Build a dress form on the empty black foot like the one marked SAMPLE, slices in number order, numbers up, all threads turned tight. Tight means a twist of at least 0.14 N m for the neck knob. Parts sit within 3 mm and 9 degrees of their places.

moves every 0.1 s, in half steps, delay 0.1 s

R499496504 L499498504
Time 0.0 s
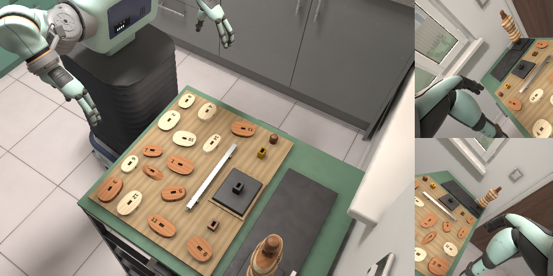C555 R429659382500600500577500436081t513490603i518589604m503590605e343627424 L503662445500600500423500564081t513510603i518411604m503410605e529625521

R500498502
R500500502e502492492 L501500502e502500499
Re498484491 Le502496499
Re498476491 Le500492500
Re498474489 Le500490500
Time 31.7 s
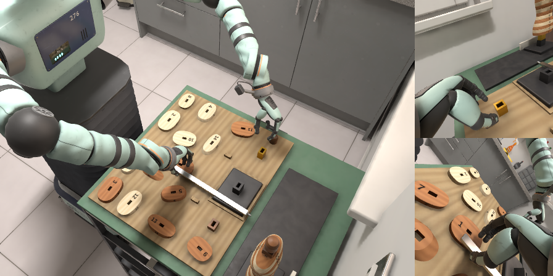C555 R481733386510599493558500581029t513519604i518559605m504560605e419635349 L542726411475589462417500555017t513481604i513440605m505464562e505669507

R558488456508502510500
R553490459506502510500
R540492468504502507500
R523494481503502505500
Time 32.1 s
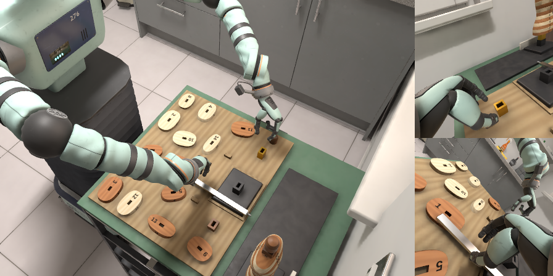C555 R494731376502600499558500581029t513519604i518559605m504560605e424641353 L542726411475589462417500555017t513481604i513440605m505464562e505669507

R508494492
R500496498
hold
hold
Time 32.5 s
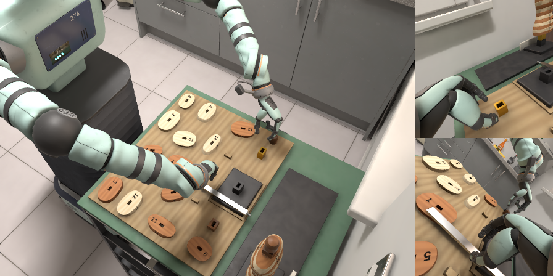C555 R497730373499600500559500581029t513519604i518559605m504560605e426644355 L542726411475589462417500555017t513481604i513440605m505464562e505669507

R500502498
R505506495499500498500
R508512494499500496500
R508516494499500496500
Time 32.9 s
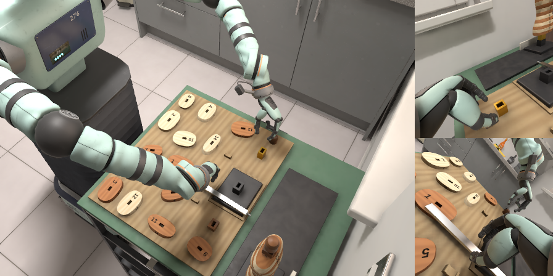C555 R498732373500600500559500581029t513519604i518559605m504560605e426646355 L542726411475589462417500555017t513481604i513440605m505464562e505669507

R505518495
R505516495499500498500
R500512498
R498506500
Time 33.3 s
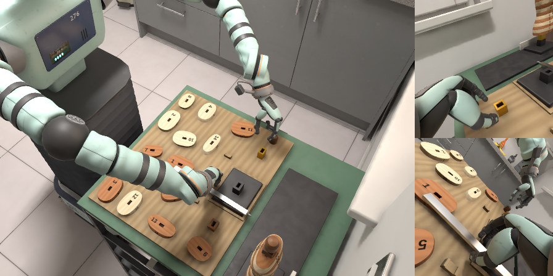C555 R500736371502600499559500581029t513519604i518559605m504560605e427651357 L542726411475589462417500555017t513481604i513440605m505464562e505669507

hold
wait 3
Rt500503500i500498500m500498500
Rt500505500i500496500m500492500
Ri500496500
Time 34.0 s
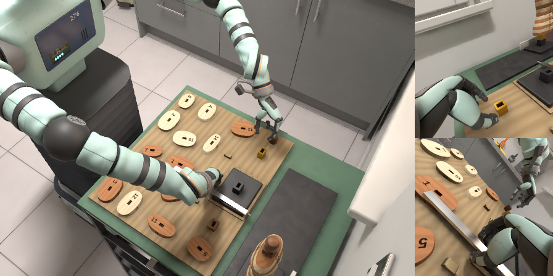C555 R500737371502600499559500581028t513519604i518559605m504560605e428652357 L542726411475589462417500555017t513481604i513440605m505464562e505669507

Rt500504500i500496500m500495500
Rt500504500i500496500m500496500
Ri500496500
Rt500503500i500496500
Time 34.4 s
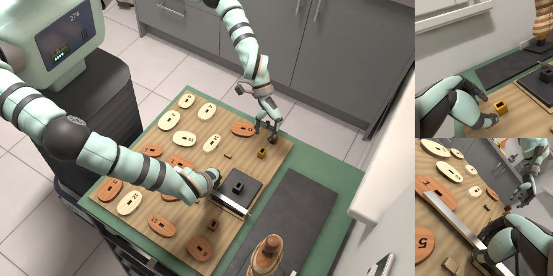C555 R500737371502600499559500581017t513524604i518554605m504553605e428652357 L542726411475589462417500555017t513481604i513440605m505464562e505669507

Ri499499499
Rt501510497i499494498m500496498
Rt502518493i499489496m500494497
Rt502520492i499488496m500493497
R496486501t502519492i500487495m500492496
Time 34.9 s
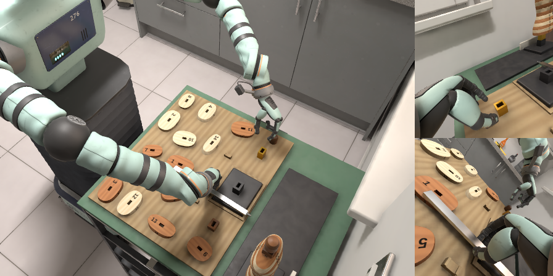C555 R500737371502600499559500581010t513528604i517550604m504551605e428652357 L542726411475589462417500555017t513481604i513440605m505464562e505669507

R496472501m500492497
R498452501499500498500t501517493
R498436501497500495500t501516494i499489496
R498432500492500490500t501515494i498490496m500493497
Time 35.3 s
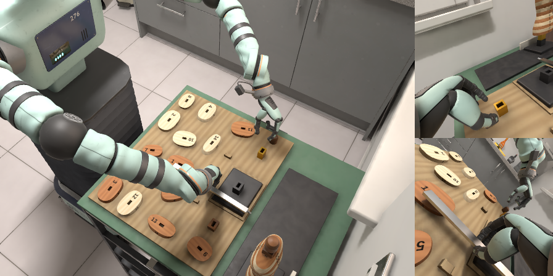C555 R500732371503600498559500581009t513529603i519550605m503551605e427647356 L542726411475589462417500555017t513481604i513440605m505464562e505669507

R498438500488500483500t501514495i498491497
R500444498485500476500t500512496i499492497m500494497
R502448499482498473500t500511497m501495498
R502450499480498473500i500493498
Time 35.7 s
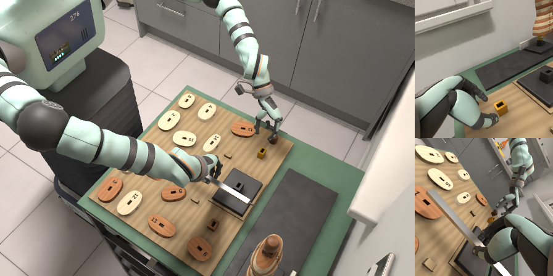C555 R501719371516598490559499581009t513529604i517550605m503550605e422634352 L542726411475589462417500555017t513481604i513440605m505464562e505669507

R501452496480500471500t500511496
R500452498480500471500t500511496i500495498
R502454499478498470500t500509497m500496498
R504460499478498470500
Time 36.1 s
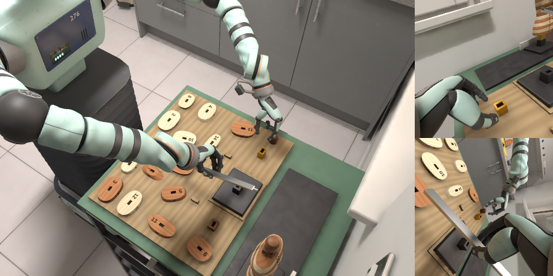C555 R503709370537590475558499581010t513528604i518550605m504550605e417624350 L542726411475589462417500555017t513481604i513440605m505464562e505669507

R508468502480498471500t500510497i499494498m500495498
R512476503480500471500t500512496i499493498
R514482503478500470500t500513496m500494498e510504509
R515488506478500470500i500492497e514510509
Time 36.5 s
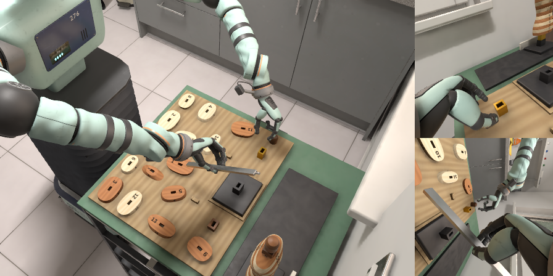C555 R506702369556574462557499582010t513528604i518550605m504550605e416620350 L542726411475589462417500555017t513481604i513440605m505464562e505669507

R517490508480498471500e519520508
R515488508481498469500t500512496i500492497
R515488506479500468500t500511496i499494498
R515490506478500470500t500511497
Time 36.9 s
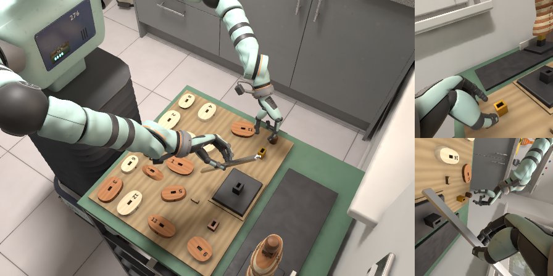C555 R511699370571552453556499583009t513528604i518549604m504550606e418623352 L542726411475589462417500555017t513481604i513440605m505464562e505669507

R517490506478500470500t500510497i499495499e518536504
R517490506478500470500m500495498e519538506
R518492504480498471500e517540506
R516490504480498471500t500509497i500495498m500496498
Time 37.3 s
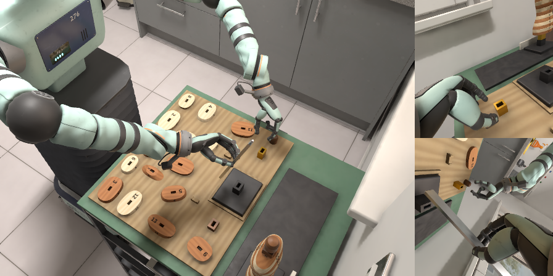C555 R516697371580526446556500583010t513528604i518550605m504550605e422630352 L542726411475589462417500555017t513481604i513440605m505464562e505670507

R513490505482500473500t499508497i500496498
R509492504486500480500t499507498i500496499
R505494503491500488500
R502494500496500493500t500510497i500494498
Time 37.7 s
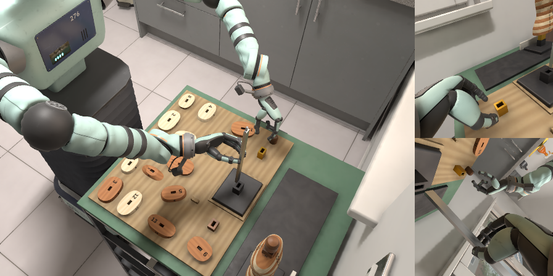C555 R520695372583504445555500583010t513527604i518550605m504550605e424637353 L542726411475589462417500555017t513481604i513440605m505464562e505669507

Rt500511497
Rm500495498
R496496501
hold
